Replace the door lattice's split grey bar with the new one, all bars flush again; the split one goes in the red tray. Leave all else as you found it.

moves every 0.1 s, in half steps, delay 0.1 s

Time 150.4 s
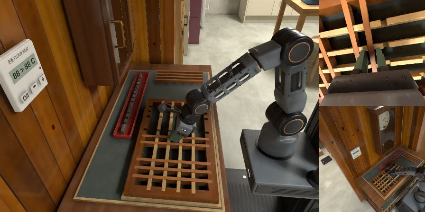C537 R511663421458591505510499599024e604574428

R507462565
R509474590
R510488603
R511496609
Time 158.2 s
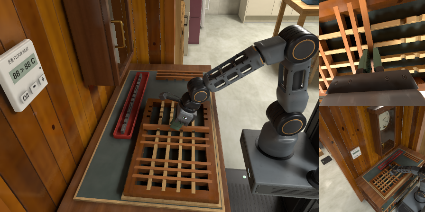C537 R512657430458591505510499599011e608573430

R500520500
R500522500
R498526501
R498528501
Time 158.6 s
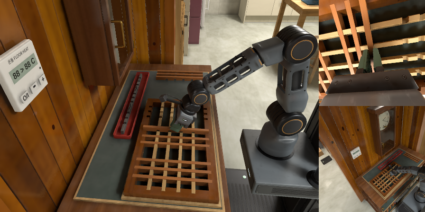C537 R512660430457590505510500599011e607573430

R498530501
R498530501
R496528502
R498524501501500502500
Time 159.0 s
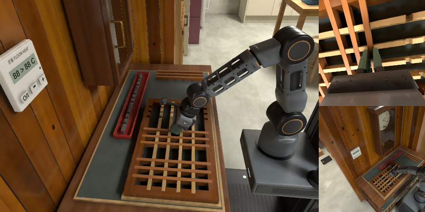C537 R512664430458591505510500599011e605573430

hold
hold
R498508501
R500500500500500500513
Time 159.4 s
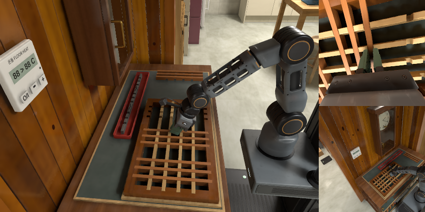C537 R512664430458591505510499599011e604573430

hold
hold
hold
hold
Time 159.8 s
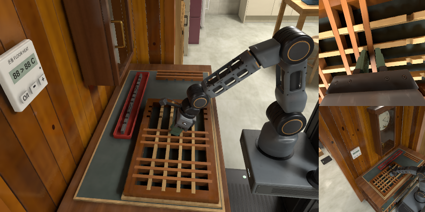C537 R512664430458591505510499599024e605574430

hold
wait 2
R500484500
R501468506
R504460533
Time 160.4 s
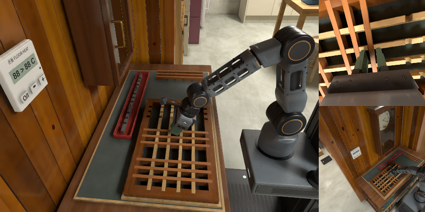C537 R512662430458591505510499599024e605573430

R506462563
R508474588
R510488603
R512498611
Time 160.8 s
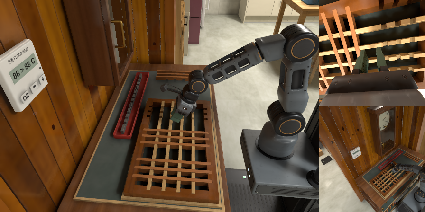C537 R514655444458590505510500599024e610572431

R511500609
R512500611
R512500611
R512500611
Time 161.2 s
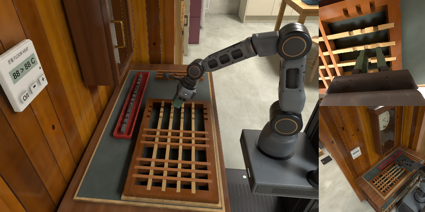C537 R516655467458590504510500599024e608573435

R512500611
R512502611
R511502609
R511500609
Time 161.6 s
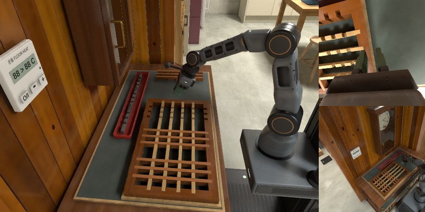C537 R519655491458591504510500599024e604575443

R512500611
R512500611
R511500609
R512500611502500499500
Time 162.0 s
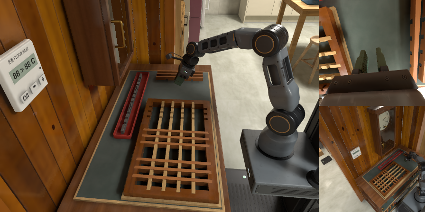C537 R521655514458591504510500599024e598579454

R512502606
R510508603
R509516590
R506522563
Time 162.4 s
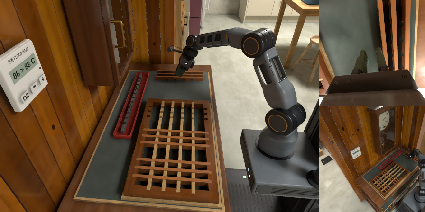C537 R524656536458591505510499600024e594587467

R505524535
R501516513
hold
hold
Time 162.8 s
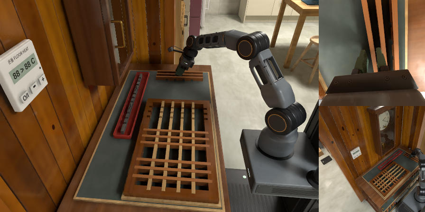C537 R524660543458591505510499600024e592592473

hold
hold
R500510500
R500522500
R500530500
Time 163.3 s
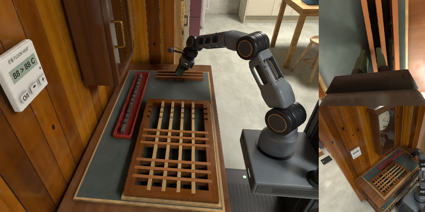C537 R524662543458591505510499599024e592592474

R500526500
R500516500
R500506500499502498500
hold
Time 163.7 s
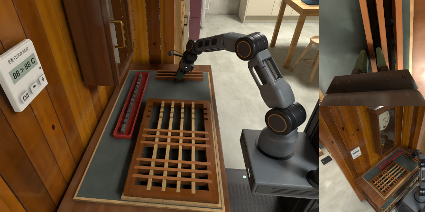C537 R524666543458591505510499599024e591593475

R500500500500500500476
hold
hold
hold
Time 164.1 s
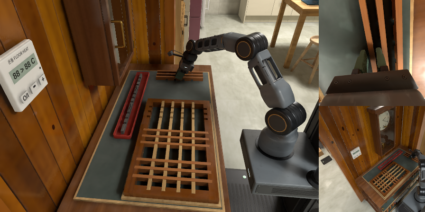C537 R524666543459591505511499599020e591593475

hold
hold
hold
hold
R500484500
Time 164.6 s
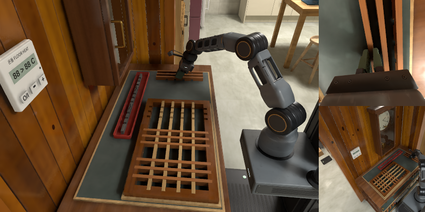C537 R524666543459591505511499599011e591593475

R500468500
R500458500
R500462500
R500474500
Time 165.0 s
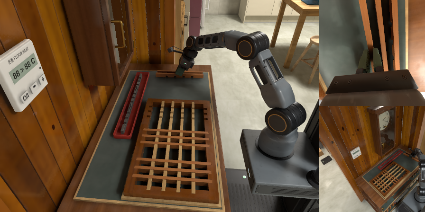C537 R524660543459591505511499599011e592592474

hold
hold
hold
R500490491
R498480477
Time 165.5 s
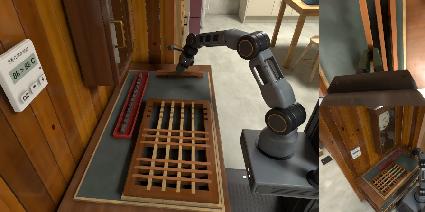C537 R525657543459591505511499599011e592591473

R495476448
R491482419
R489490400
R489496396
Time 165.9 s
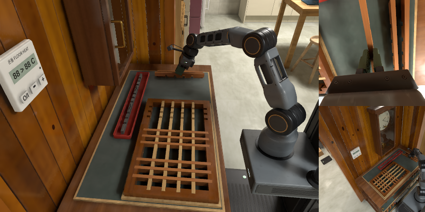C537 R523653530458591506511499599011e595586466

R490500393
R490500393
R490500393
R489500391
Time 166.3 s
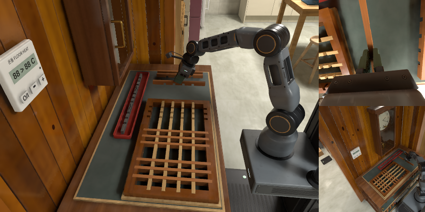C537 R521653508458591506511499599011e599578453

R488500394
R488500394
R488500394
R490500393
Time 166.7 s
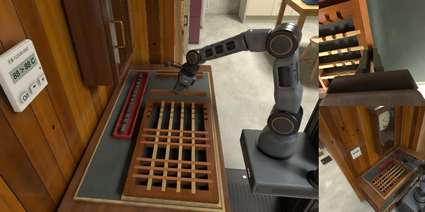C537 R518653485459591506511499599011e604574442

R490500393
R489500396
R490504402
R491510414
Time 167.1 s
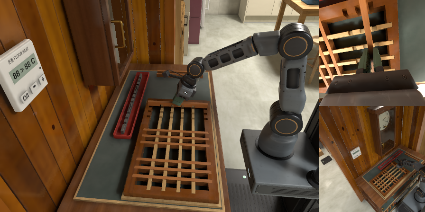C537 R516653463459591506511499599011e609573435

R494516437
R496518462
R498514486
R498504496
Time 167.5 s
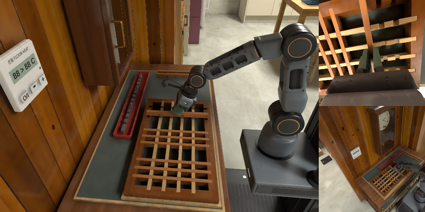C537 R515657451459591505511499599011e610572433

hold
hold
hold
R501500502499498503500
R499500503500498504500
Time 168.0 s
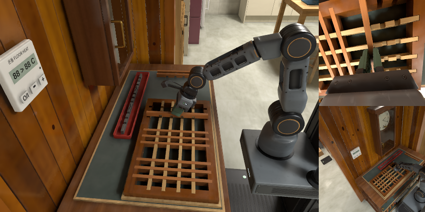C537 R515657451458591505510499599011e609573433

R499502503
R500506500
R500512500
R500518500
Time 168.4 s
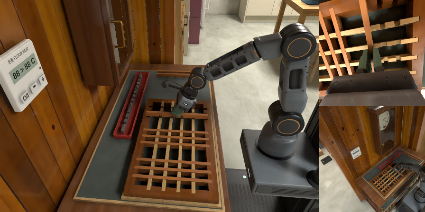C537 R515658451457590505510500600011e609573433

R500522500
R500524500
R498526501
R498526501
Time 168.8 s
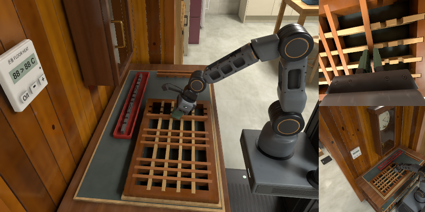C537 R515662451457590505510500599011e608573433

R498526501
R498526501
R498522501
hold
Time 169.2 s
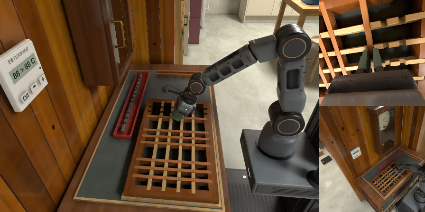C537 R514664451457590505510500599011e606573434

hold
R500508500
R500500500500500500513
hold
hold
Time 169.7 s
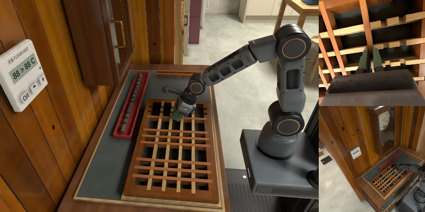C537 R514664451457590505510500599011e606573434

R500500500
hold
hold
R500484500
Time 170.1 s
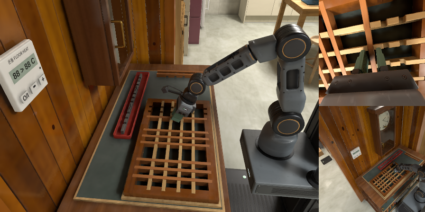C537 R514664451457590505510500599024e606573434

R501468506
R503460531
R506462563
R508476588
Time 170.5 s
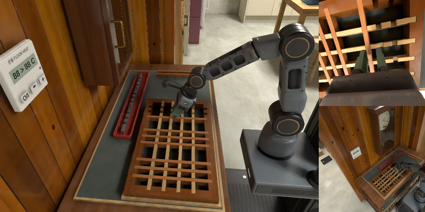C537 R515658455457590505510500599024e609573434

R509488601
R510498607
R513500608
R511500609
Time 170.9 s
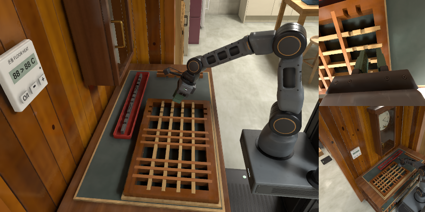C537 R517655477457590504510500600024e607573438

R511500609501500497500
R511500609
R513500608
R513500608
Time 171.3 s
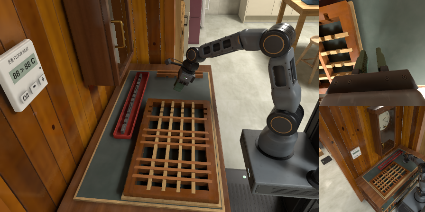C537 R520655500458591504510500600024e602576447

R511500609
R510500607
R510500607
R510502607
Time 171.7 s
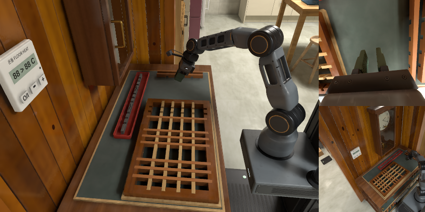C537 R522655523458591504510500600024e597581458

R512504606
R511508600
R509514590502502499500
R505522561
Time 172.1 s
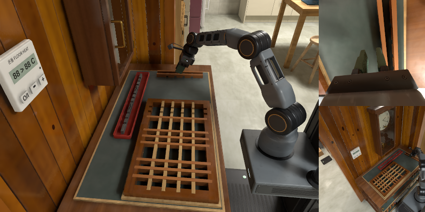C537 R525656544458591504510500600024e593591472

R504524533
R501516513
R500506504
hold
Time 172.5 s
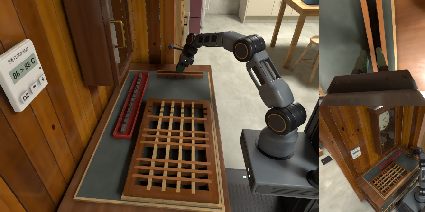C537 R525660551458591505510499599024e591597479

hold
R499510498
R501522497
R502530499
R502526499
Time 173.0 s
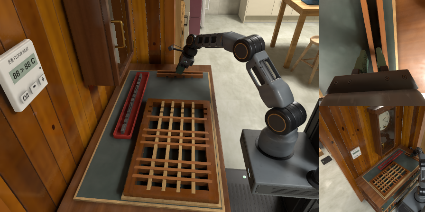C537 R525662551458591505510499599024e591597479

R500516500
hold
hold
R500500500500500500476
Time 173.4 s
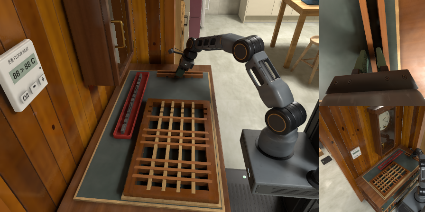C537 R526666551458591505510499599024e590598480

hold
hold
hold
hold
hold
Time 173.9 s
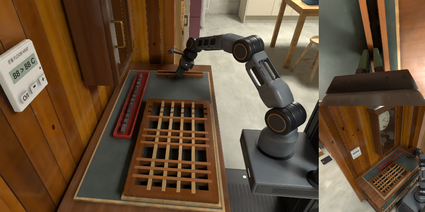C537 R526666551458591505510499599012e590598480

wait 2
R500484500
R500466500
R500456500
R500462500
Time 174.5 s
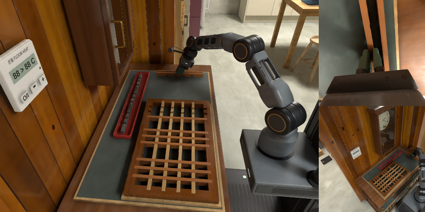C537 R525663551458591505511499599011e591597479

R500478500
hold
R500500500
hold
R499498498
R500490489
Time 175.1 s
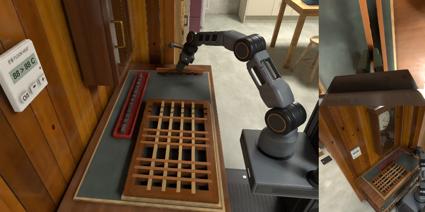C537 R526658551458591505510499599011e591596478

R498480477
R495478450
R491484421
R490490402
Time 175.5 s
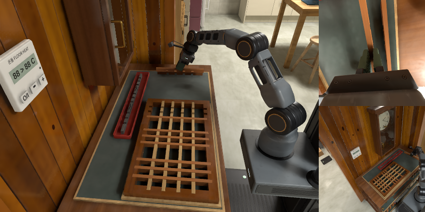C537 R525655546458591505511499599011e592592474

R489496396
R489500396
R490500393
R490498393
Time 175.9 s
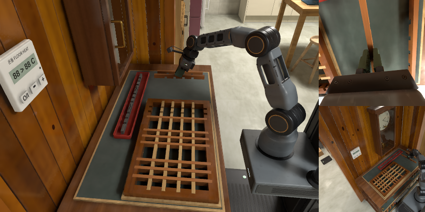C537 R523654524458591506511499599011e596582460

R489500396
R488500394
R488500394
R491498395
